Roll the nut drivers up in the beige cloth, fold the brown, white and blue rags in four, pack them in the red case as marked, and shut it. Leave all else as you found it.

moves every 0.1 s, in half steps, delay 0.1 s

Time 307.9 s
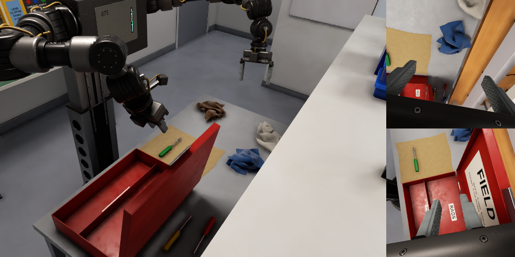C537 R483634423532585541584494445032e398574405 L574648533500595469583483447110e547574609

R525482406515498490500
R530484417515498490500e568480520
R533488436512498490500e578478528
R535492451511498491500e584490531
R539500465507498493500e584502534
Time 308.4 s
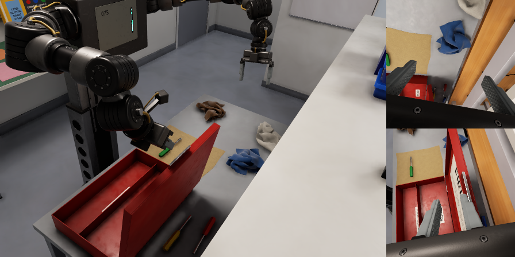C537 R489630401539576552584494446032e412570410 L574648533500595469583483447110e547574609

R540506474502500496497e575510535
R535512484500500500500
R528512492
R516510495
hold
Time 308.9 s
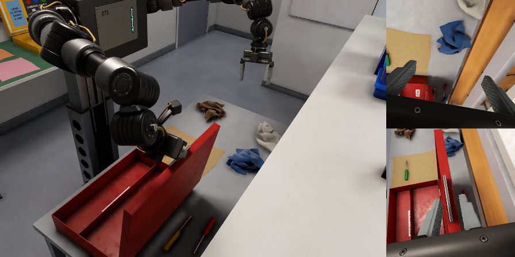C537 R497631396540574554584493447029e429573417 L574648533500595469583483447110e547574609

hold
hold
hold
hold
R500510507500500500495
R498518516500500500490
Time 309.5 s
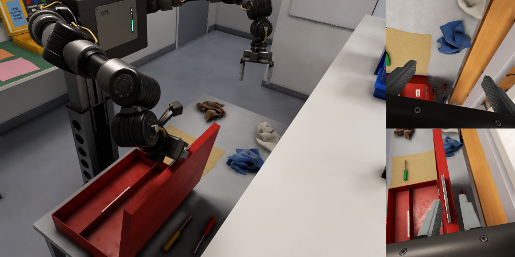C537 R498632396540574554584493447029e430573417 L574648533500595469583483447110e547574609

R496524519
R497526521497500499489
R500526519
R504522517
R504518514
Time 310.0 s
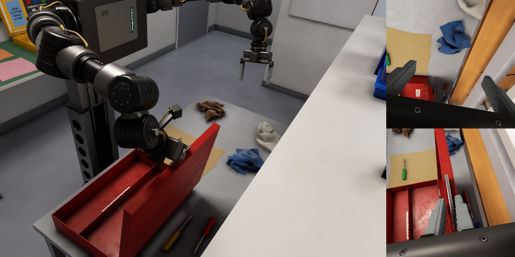C537 R498637400540574553584493447016e426576414 L574648533500595469583483447110e547574609

R505512511
hold
R499502503500500500497
hold
hold
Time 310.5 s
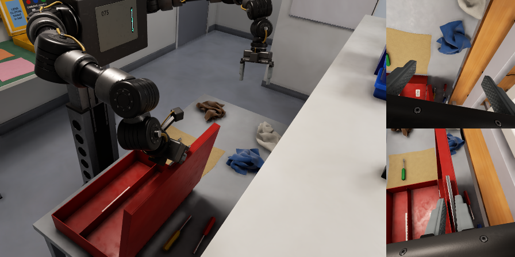C537 R499641403540575553584492447016e425578413 L574648533500595469583483447110e547574609

hold
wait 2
R491500504502500499500
R480500510501498497500
R469498515500498496500
R465494520496500493500
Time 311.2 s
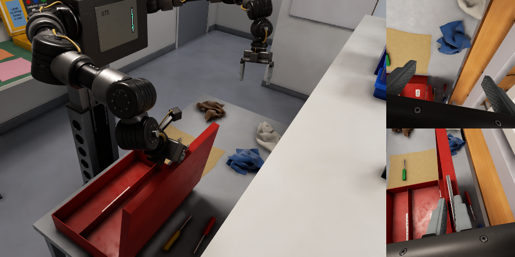C537 R497641404541574554584492447014e421579412 L574648533500595469583483447110e547574609

R459494524495500492500
R455494527495500492500
R454496528495500492500
R455498529495500492500
R455500529496500491500
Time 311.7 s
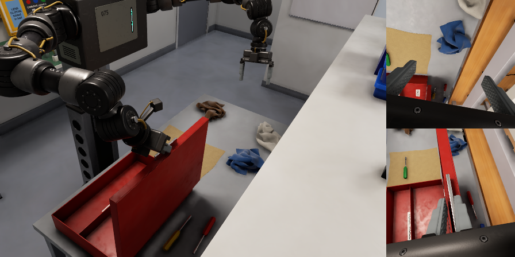C537 R487640410546574550584484447013e399584404 L574648533500595469583483447110e547574609

R454502528496500491500
R452504529496500491500
R453506530495498492500
R455506529495498492500
R456510528495500492500
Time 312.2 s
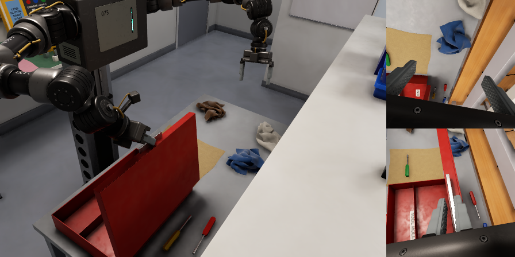C537 R477640416551572547582476448013e379588403 L574648533500595469583483447110e547574609

R456512528496500491500
R454514528496500491500
R455516527493500490500
R457518525491500487500
R458520527490498485500
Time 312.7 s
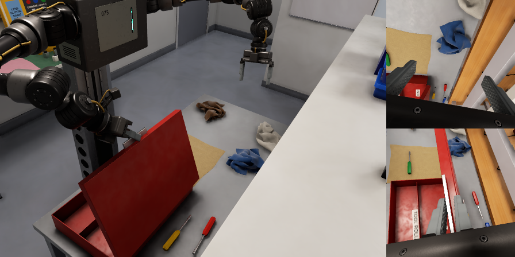C537 R465643423557570544580467450013e362592405 L574648533500595469583483447110e547574609

R460520526492498484500
R460522526492500484500
R459524524490500485500
R460526523490500485500
R460528523490500485500
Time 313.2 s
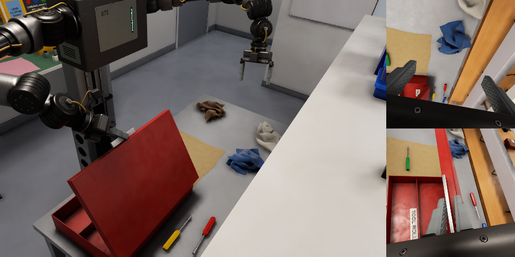C537 R454649431566565538574451454013e346593410 L574648533500595469583483447110e547574609

R463528524492500484500
R463530524492500484500
R465532523490500485500
R465534523489500483500
R466534522489500483500
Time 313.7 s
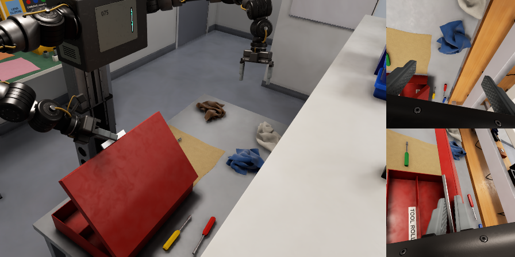C537 R444657437575558532566438458014e334592416 L574648533500595469583483447110e547574609

R468536521490500485500
R470538520490500485500
R469538518490500485500
R472536516491500487500
R477532512492500488500
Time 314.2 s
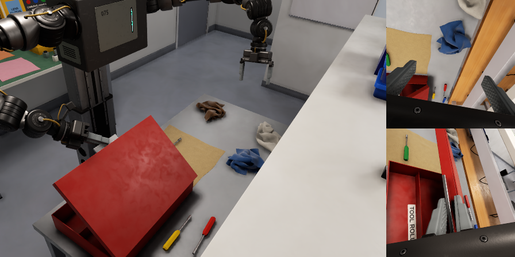C537 R436666442582550528557426465014e330592419 L574648533500595469583483447110e547574609

R483526511494500487500
R487522509496500491500
R492512505497500495500
hold
hold
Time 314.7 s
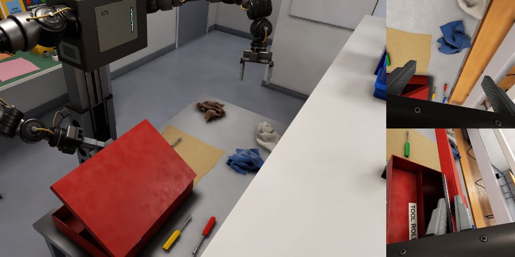C537 R432673444586544525550420468014e331594418 L574648533500595469583483447110e547574609

R498508504498500497500
R493516507496500493500
R487526509493500490500
R483532511492500488500
R482538512491500487500
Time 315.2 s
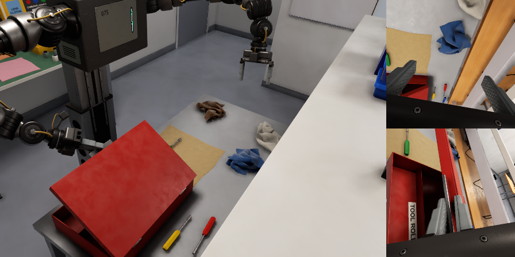C537 R430675445588542524548417470014e333596417 L574648533500595469583483447110e547574609

R482544512490500485500
R482548512490500485500
R482548512490502485500
R483548511490502485500
R484548513492500484500
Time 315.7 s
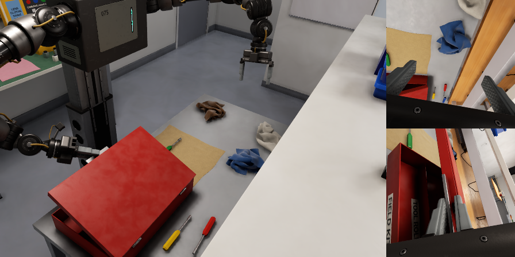C537 R425687448593532521536409478014e340609415 L574648533500595469583483447110e547574609

R488548510492500484500
R489546509490500485500
R490544507490500485500
R493544507491500487500e506566527
R494542506492500488500e497560533
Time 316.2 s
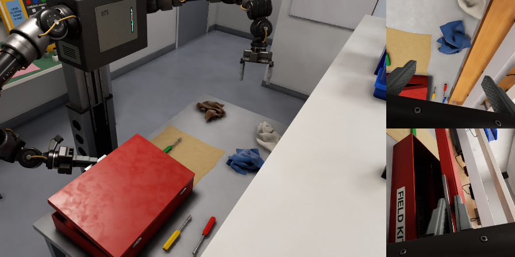C537 R422699451596520519523404486014e347627418 L574648533500595469583483447110e547574609

R494538506492502488500e494556535
R495532503493502490500e493548533
R497530502495500492500e492542531
R498526501495500492500e492536529
R498524501495500492500e496534527
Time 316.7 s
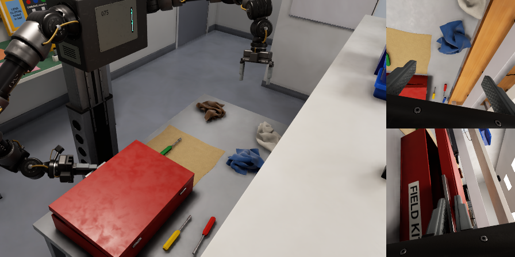C537 R420709452598512518513401491014e346640426 L574648533500595469583483447110e547574609

R498520501496500493500e496528524
R498516501497500495500e497522521
R498514501e496518519
R498512501498500497500e495516518
R500510500498500497500e494514516
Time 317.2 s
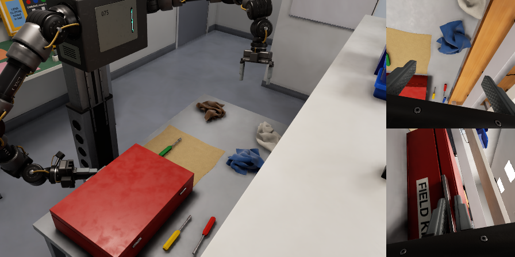C537 R420714452598507518508400495014e345647432 L574648533500595469583483447110e547574609

R500508500498500497500e494512513
R500506500e493508512
Re493504507
hold
R500502500
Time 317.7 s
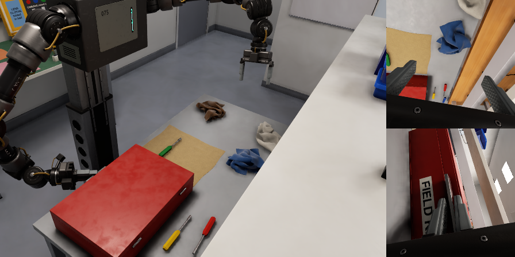C537 R420716452598505518506400496013e343650435 L574648533500595469583483447110e547574609

hold
hold
hold
R481498500500500500504
R462498501500500500507e471494514
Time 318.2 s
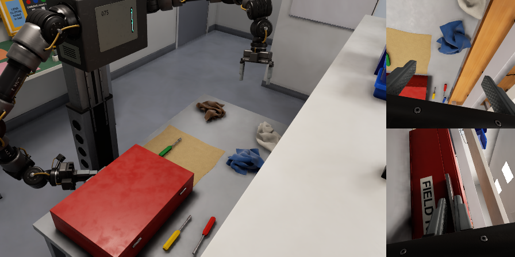C537 R420716452598505518506400496013e343650435 L574648533500595469583483447110e547574609

R453496497e461490518
R457494492501502502503e464486511
R470488483505502511500e475462483
R484480479511504521503
R492466477516504528500
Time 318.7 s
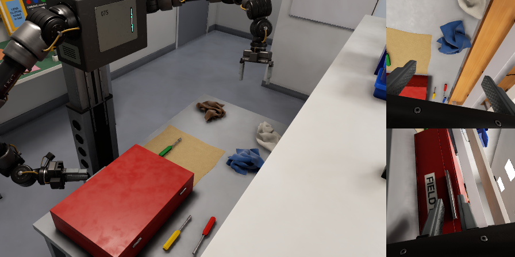C537 R410714450598510517511401494027e336646437 L573648533500595469583483447110e547574609

R494454475518506531504
R494442475518504531500
R496438479517504530503
R500440478517504530500
R502444477517506530500
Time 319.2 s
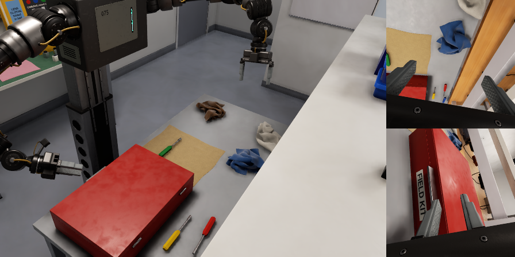C537 R409703444594531515533408479033e333620423 L574648533500595469583483447110e547574609

R508450471517510527500
R513454468515514524500
R520456465514516522500
R527454461514518522500
R534456457516518521500
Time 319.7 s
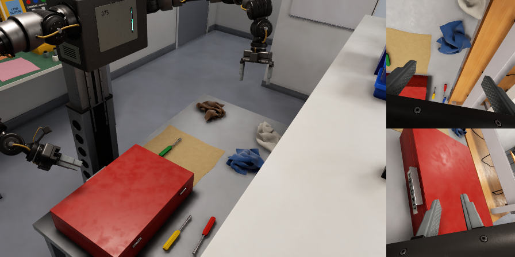C537 R412689436585551511551423461034e332597418 L574648533500595469583483447110e547574609

R534458457517518522503
R535464458517518522500
R533468462515518524500
R525476469514518522500
R518482476513518520500
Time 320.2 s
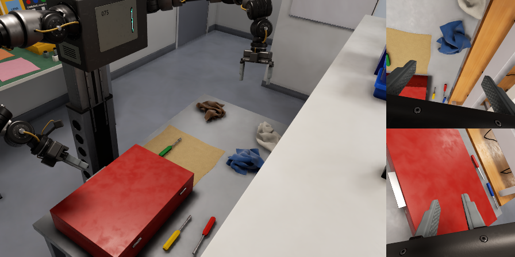C537 R421680426575566506556441442037e332584418 L574648533500595469583483447110e547574609

R509492487509512513500
R504496495
hold
R500500500
hold
R506502491503500508500
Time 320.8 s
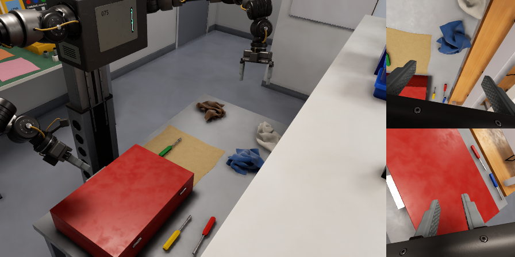C537 R423678423570571505557448436037e332581418 L574648533500595469583483447110e547574609

R519504474504504521500
R532504451505506530500
R539504435504508536500
R546502423504508536500
R546498416504508536500
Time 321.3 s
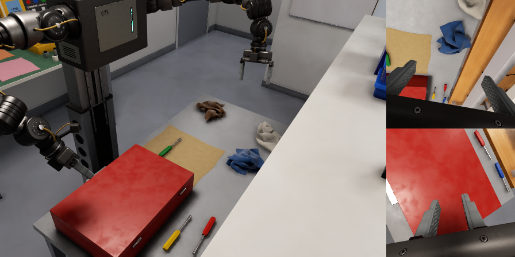C537 R428679415557582505562461432037e335589415 L574648533500595469583483447110e547574609

R545498414505508537500e607608467
R542496421507508536500e628574465
R541488424503508534500e633532466
R535478425497508528500e613492472
R529468424492508524500e598456475
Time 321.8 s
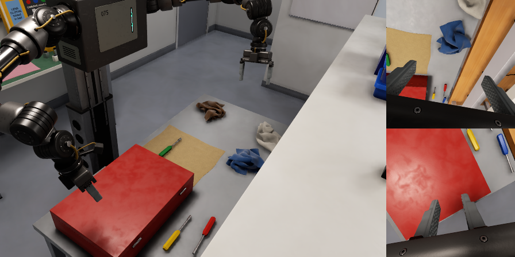C537 R438678394531595506565484426037e360610408 L574648533500595469583483447110e547574609

R522458427491510523500e589434479
R517450427490510521500e585422484 L498498501500502500500
R513450432490510521500e582414487
R510454439489510524500e583416496
R505464456490510518500e562438503
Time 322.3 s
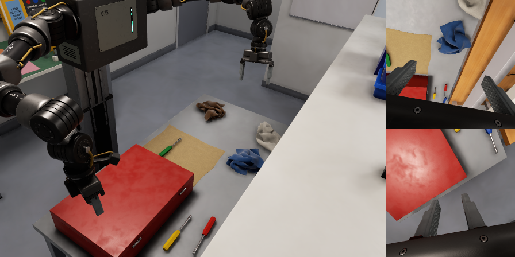C537 R444668376512599499562492422037e383595403 L574648533500595469583483447110e547574609

R502480477e530468502
hold
hold
hold
hold
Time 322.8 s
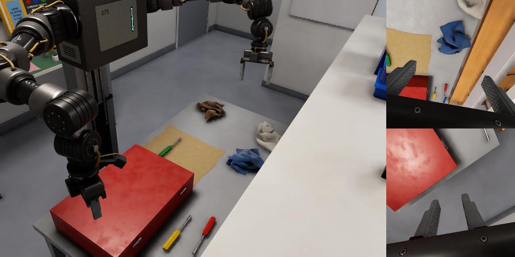C537 R445663370504600495559493419037e391587403 L574648533500595469583483447110e547573609

hold
R503500501
hold
R500500500
hold
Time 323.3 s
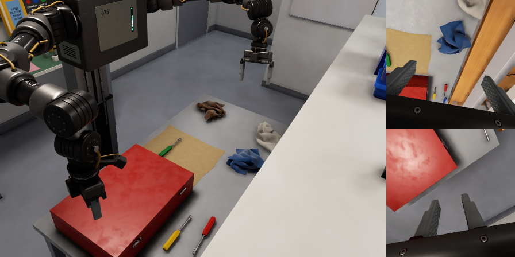C537 R445664370504600494559493419037e391587403 L574648533500595469583483447110e547573609

hold
hold
B500500501
B500500509
B500500524
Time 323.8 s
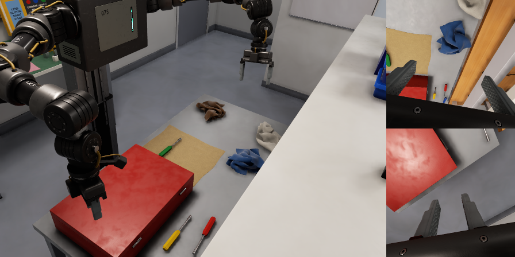C537 R446664370504600494559493420037e391587403 L574648533500595469583483447110e547573609

R504498502 L500500504 B500500540
B500500552
R507496508 L505502509500498500500 B500500562
B500500568
R501498502 B500500571
